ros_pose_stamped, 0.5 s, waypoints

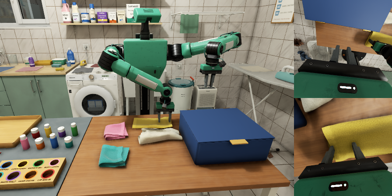R 486 103 823, -1 0 -100, -3 -100 0, 56. L 510 352 1065, -1 -1 -100, 1 -100 1, 22. Base. Camera 1455 -65 1391, -92 5 -39, 6 100 0
right_pose: {position: {x: 0.4865, y: 0.1030, z: 0.8232}, orientation: {x: 1.000, y: -0.015, z: -0.005, w: 0.002}}
right_gripper: {position: 0.0558}
left_pose: {position: {x: 0.5097, y: 0.3523, z: 1.0649}, orientation: {x: 1.000, y: 0.006, z: -0.004, w: 0.007}}
left_gripper: {position: 0.0219}
base: {forward: 0.0000, left: 0.0000, turn_left: 0.000}

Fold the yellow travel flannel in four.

right_pose: {position: {x: 0.4865, y: 0.1030, z: 0.8152}, orientation: {x: 1.000, y: -0.015, z: -0.005, w: 0.002}}
left_pose: {position: {x: 0.5097, y: 0.3524, z: 1.0649}, orientation: {x: 1.000, y: 0.001, z: -0.004, w: 0.006}}
base: {forward: 0.0001, left: -0.0002, turn_left: 0.000}
